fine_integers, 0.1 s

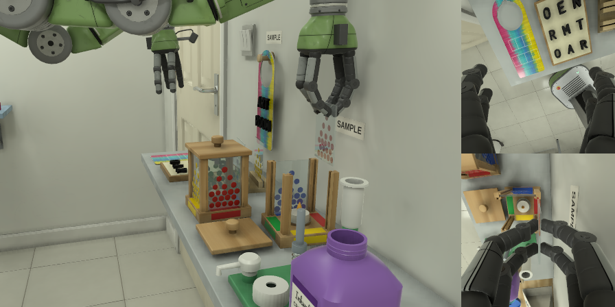R 543 -554 231, 4 -2 -100, 87 -48 4, 0, tips 18 -4 147, 18 9 146, -18 8 147, -18 -6 146. L 617 -2 219, 6 -8 -99, -71 -70 1, 126, tips 18 74 147, 18 -74 147, -18 -74 147, -18 74 147. Camera -69 -959 333, 67 70 -25, 72 -69 1
54316,-55369,23057,26737,15781,301,0,1843,-431,14658,1842,876,14617,-1842,754,14657,-1842,-558,14583,61679,-151,21904,28486,-11860,1387,12610,1842,7402,14656,1842,-7409,14653,-1842,-7409,14653,-1842,7410,14652

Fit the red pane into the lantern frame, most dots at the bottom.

54353,-55340,22220,26712,15854,278,0,1841,1170,13766,1842,-1454,13372,-1842,-1687,13307,-1842,1631,13366,61691,-164,21896,28477,-11860,1400,12610,1842,7402,14656,1842,-7410,14652,-1842,-7410,14652,-1842,7410,14652
